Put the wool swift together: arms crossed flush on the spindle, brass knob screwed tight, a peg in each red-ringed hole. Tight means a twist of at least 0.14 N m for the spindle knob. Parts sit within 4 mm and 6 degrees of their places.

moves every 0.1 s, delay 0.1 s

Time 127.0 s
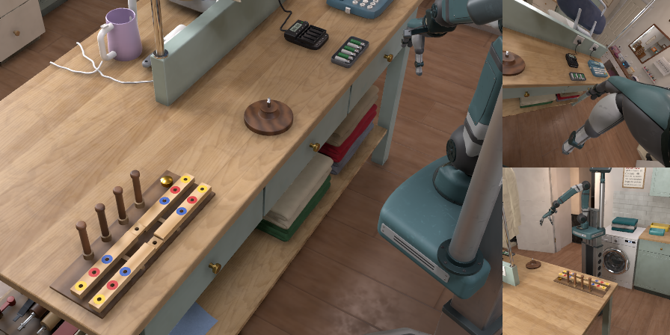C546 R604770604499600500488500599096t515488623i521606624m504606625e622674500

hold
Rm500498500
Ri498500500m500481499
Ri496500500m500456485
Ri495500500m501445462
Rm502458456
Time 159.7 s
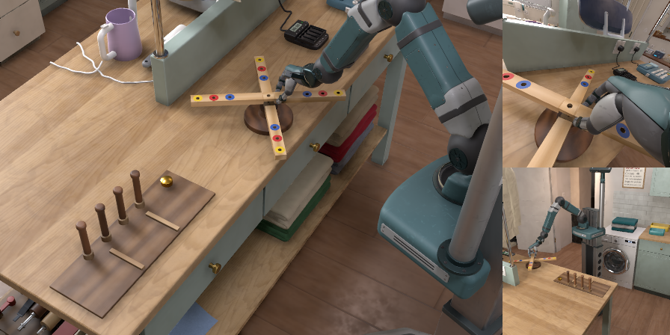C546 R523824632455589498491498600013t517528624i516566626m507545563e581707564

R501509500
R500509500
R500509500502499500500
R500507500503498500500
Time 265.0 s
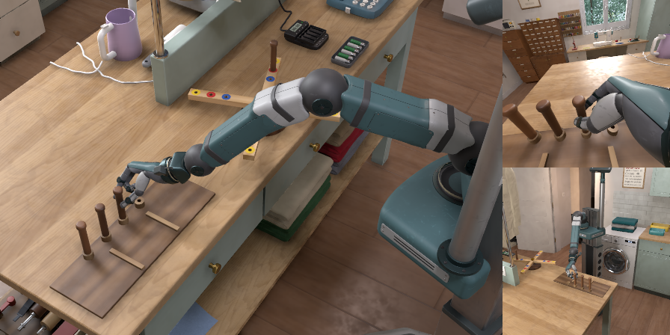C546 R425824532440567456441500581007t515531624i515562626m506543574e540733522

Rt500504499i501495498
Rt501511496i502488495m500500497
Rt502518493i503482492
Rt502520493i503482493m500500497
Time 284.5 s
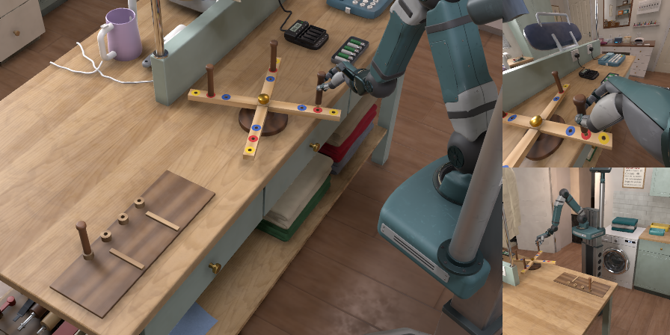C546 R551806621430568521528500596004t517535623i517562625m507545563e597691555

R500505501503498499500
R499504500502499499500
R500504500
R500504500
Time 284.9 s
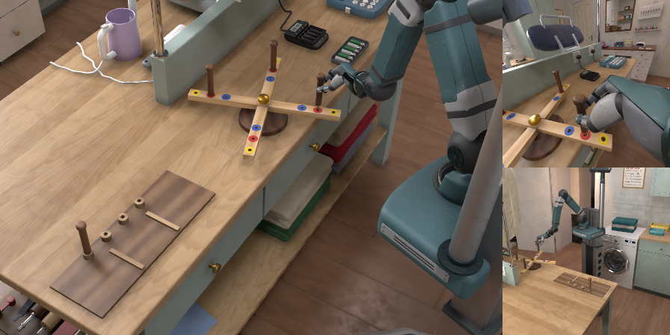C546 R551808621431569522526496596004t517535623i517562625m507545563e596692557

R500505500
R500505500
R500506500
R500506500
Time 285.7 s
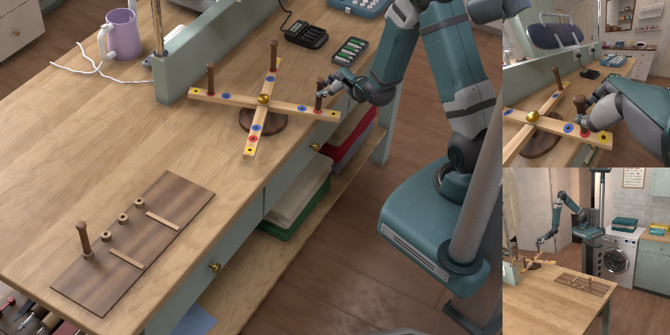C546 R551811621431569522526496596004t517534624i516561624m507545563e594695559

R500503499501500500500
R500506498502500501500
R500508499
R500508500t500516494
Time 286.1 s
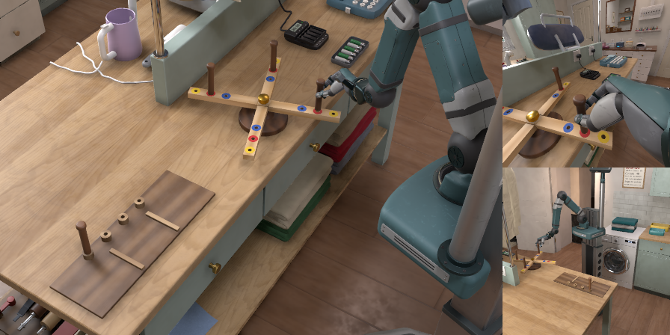C546 R551813621430568523526495596004t517534624i516561624m507545563e593696561

R500507500
R500506500
hold
hold
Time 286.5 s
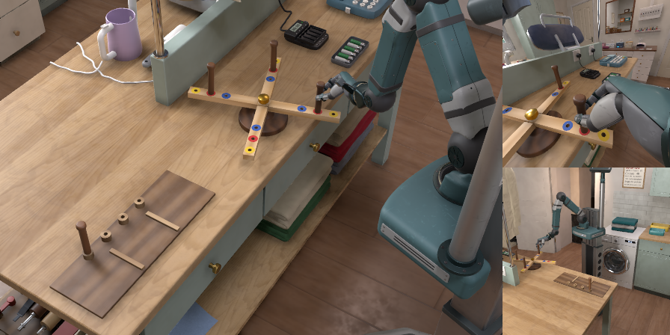C546 R551814621430567523526494596004t518534624i516561624m507545563e593698562

R499501500
R499499500
R499497500
R500495500t499515495
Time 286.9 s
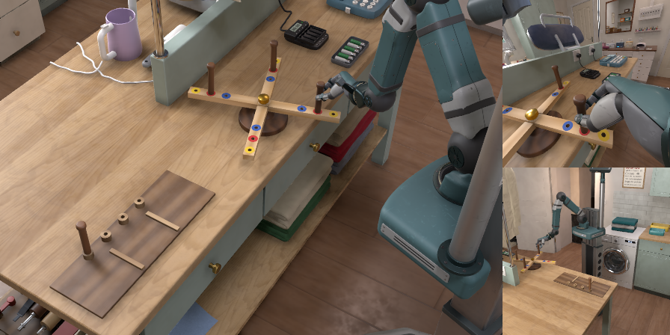C546 R551814621430568523526495596004t517534624i516561624m507545563e593697561

hold
hold
hold
Rt500512496i502488496
Rt500504499i501496499
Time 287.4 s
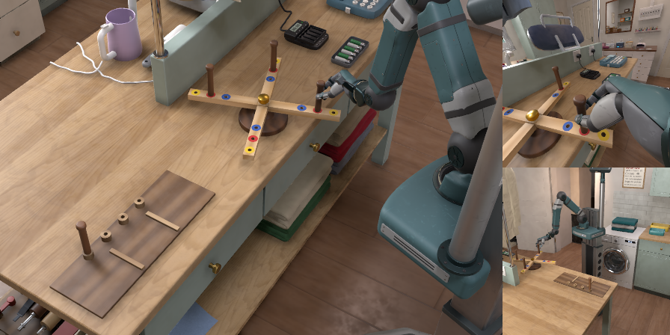C546 R551813621430568523526495596005t517533624i516562625m507545563e594696561

Rt500499500i500501500
Rt500497500i500503500
Rt500496500i500504500
hold
Rt500496500m500499502
Rt499496500i499502500m500499506
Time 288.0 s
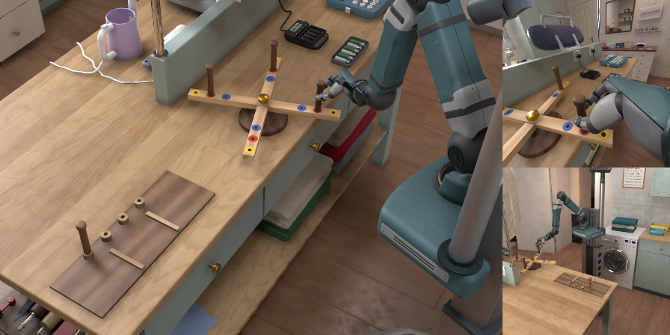C546 R551813621430568523526495596011t516529624i516566625m507545563e594696561

Rm500498507
Ri500502501m500499507
hold
Rt499499500m499501504
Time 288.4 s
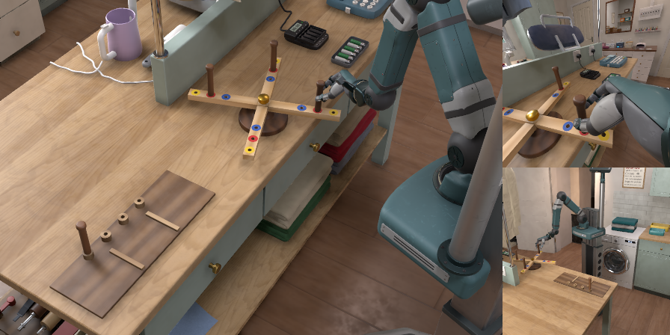C546 R551813621430568523526495596015t516526624i515568625m507543571e594696561

Rm500500502
R500498500t500498501i500501500m500501502
R503492499
R506482497500501500500t500497501i500502500
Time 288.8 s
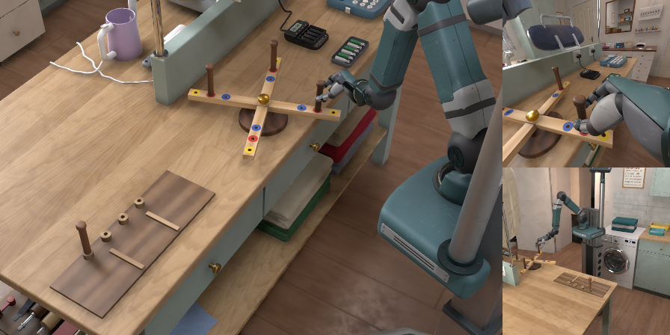C546 R552812621430568523526495596017t515524625i516569626m507543574e594695560

R507470496t500498500
R504460494
R497453492499499500500
R487452489499497500500
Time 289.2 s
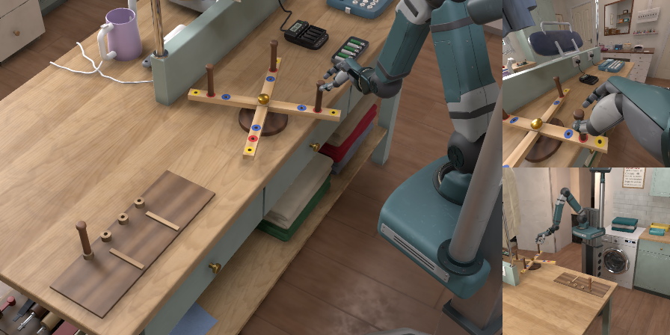C546 R553797619430568523527495596020t515522625i516571626m507544574e601685547

R474466481499493500500
R463484473499490500500
R456500469499488500500
R454507468499488501500
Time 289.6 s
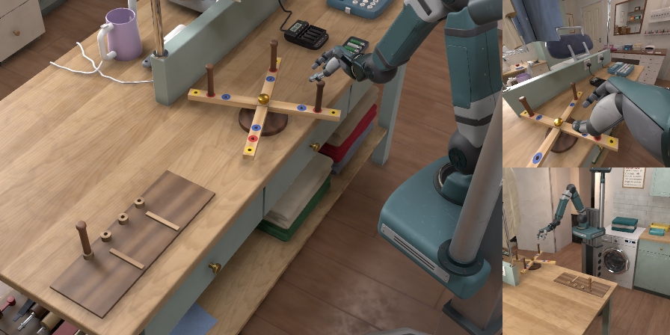C546 R540788609428568513515496599020t515522625i516571626m507544574e602680536

R454510467500488501500
R454510466500487501500
R453510466500487500500
R453510466499488500500
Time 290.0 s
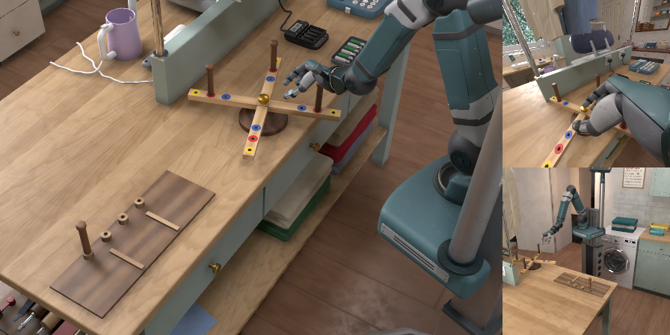C546 R522792595426568501498496600020t515522625i516571626m507544574e594683537

R453510466499488500500
R454510466499488500500
R454511466500488500500
R454510466500489501500
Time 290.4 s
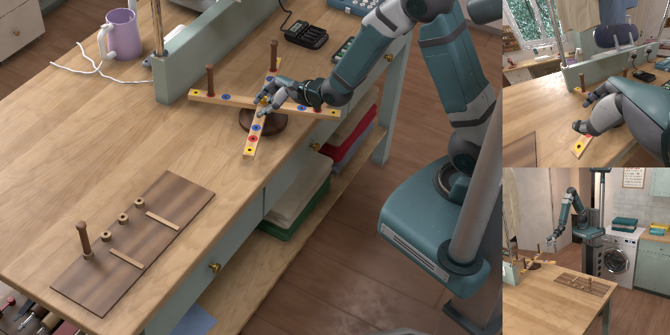C546 R504796582428568488481497598020t515522625i516571626m507544574e584686536

R453510466499489501500
R454510466499490500500
R454510466500490500500
R455510466500490500500
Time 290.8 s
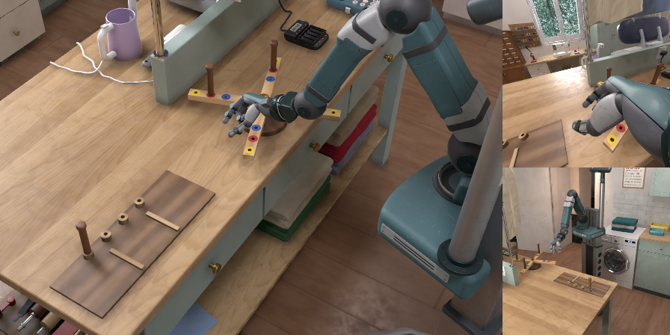C546 R486800568430568477467498594020t515522625i516571626m507544574e574692533

R455510466500491501500
R455509466499491501500
R455509466499492500500
R455509466499492500500
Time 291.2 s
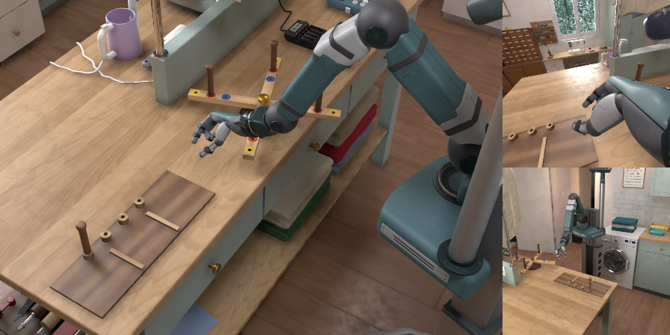C546 R467804554433567468455499589020t515522625i516571626m507544574e564699530

R456509466500492500500
R456509465500492500500
R456508466500493500500
R456508466499493500500
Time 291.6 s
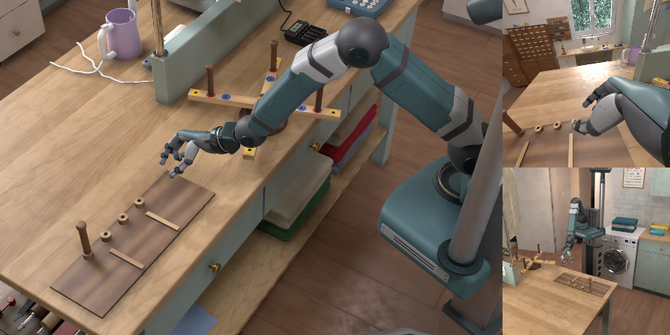C546 R449808540438568461446499584020t515522625i516571626m507544574e554707525

R457508466499493501500
R457508465500494501500
R457508466500494500500
R456508466500494500500
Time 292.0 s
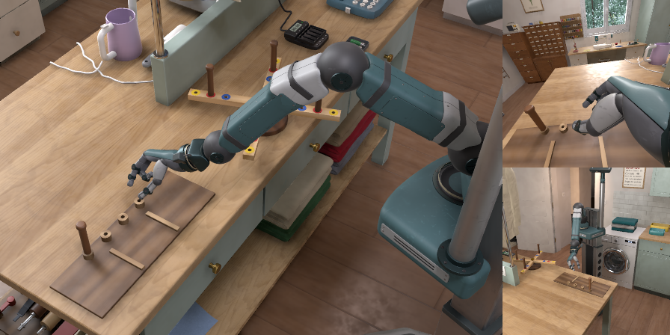C546 R432811525442567455438499579020t515522625i516571626m507544574e546719519

R458508467500495500500
R460507469500495500500
R467505475500496501500
R476504481
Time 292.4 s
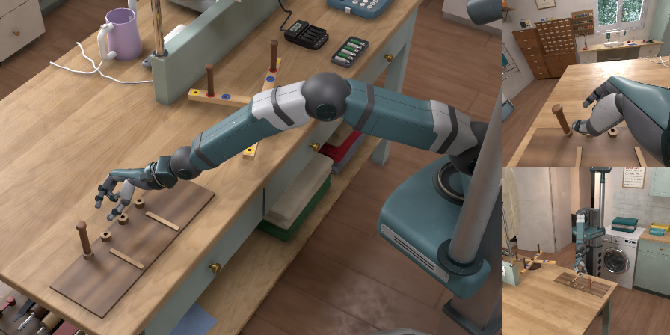C546 R416814512446568450432500574020t515522625i516571626m507544574e539733514

R485502489499499501500
R490501493
R495500497500500500500
hold
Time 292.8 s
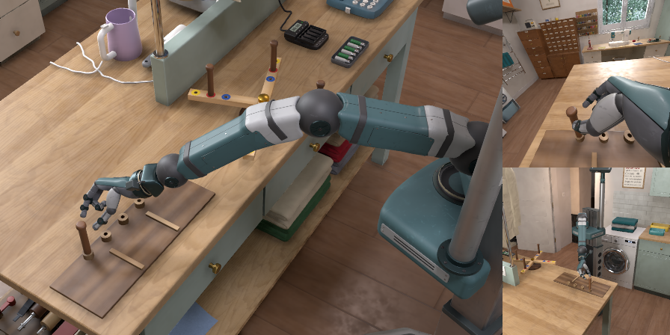C546 R411815508446567449431500573020t515522625i516571626m507544574e538739513

hold
hold
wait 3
R497507497500499500500
R494514494t500502500i499499500
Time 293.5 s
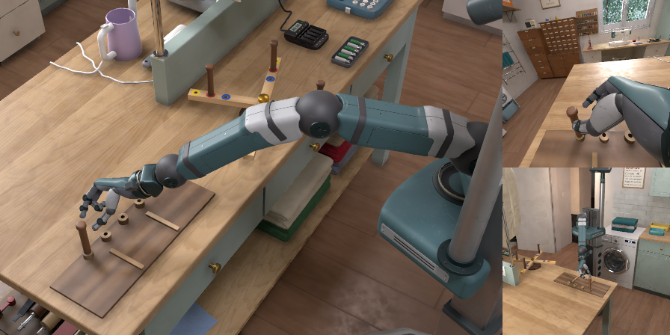C546 R411815508446567449431500573020t515522625i516571626m507544574e537740512

R491519492500499500500
R491518493i500498500
R494513495500499500500t500502500
R497507497
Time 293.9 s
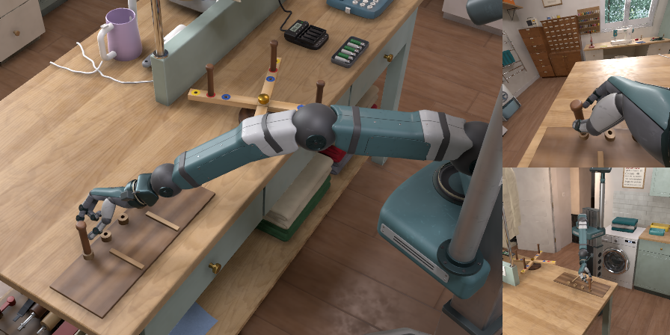C546 R408822505447567448430500572018t515524625i515570626m507544574e536750511

hold
hold
R500500500
Rt500505500i500494500
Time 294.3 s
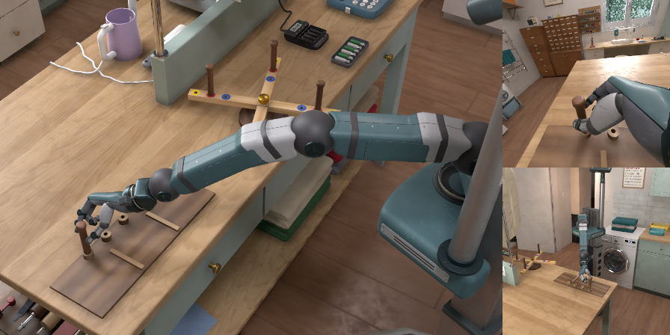C546 R407823504447567448430500571016t515525625i515569626m507544574e536751511

hold
Rt500505500i500494500
Rt500505500i501493500
Rt500505500i501494500
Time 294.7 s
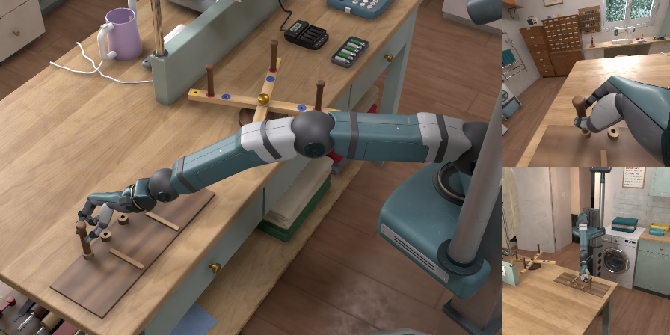C546 R407824504447567448430500571007t515531625i516562626m507544574e536751511

Rt500501500i500497500
Rt500508497i501492497m500500499
Rt501515495i502485494m500500497
Rt502521493i503480492
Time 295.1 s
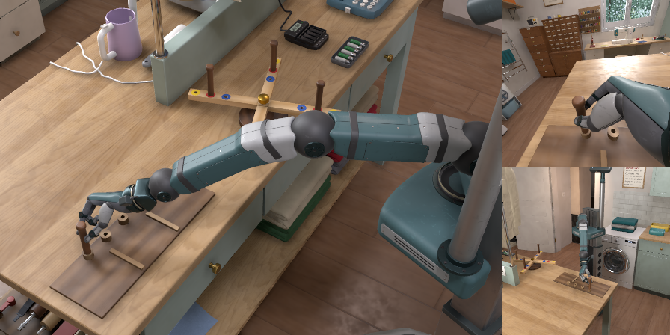C546 R407824504447567448430500571005t515532624i516560626m507544573e536751511

Rt502520493m500500497
Rt502520493m500500497
R500500500m500500497
Rm500500497
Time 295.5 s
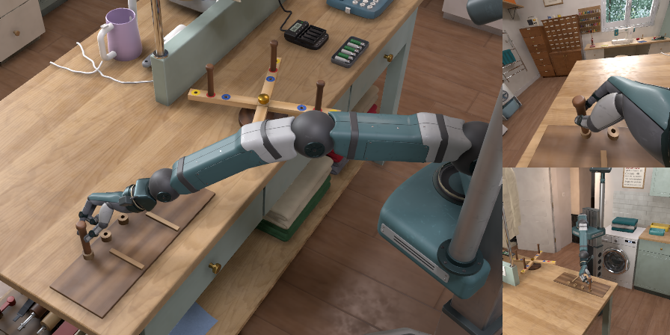C546 R407824504447567448430500571004t515533624i516559625m507544569e536751511

hold
Rm500500497
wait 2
R501491500m500500497
R502482501
